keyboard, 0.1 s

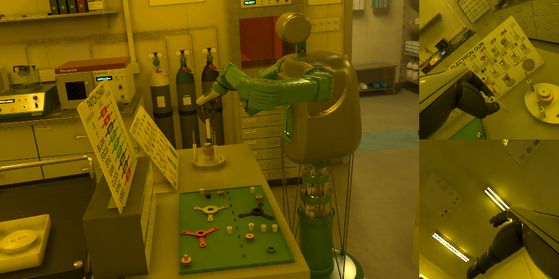R 36 354 2020, -93 -36 -6, 36 -93 2, 96, tips 15 -12 123, 21 106 124, 4 106 125. L -46 459 1652, -1 99 12, 100 0 2, 3, tips 16 -33 124, 16 -58 125, 7 -45 63. Base. Camera 702, -2 31 95, 100 8 0

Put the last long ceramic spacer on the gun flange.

L> d2 r6 w23 e1 x3
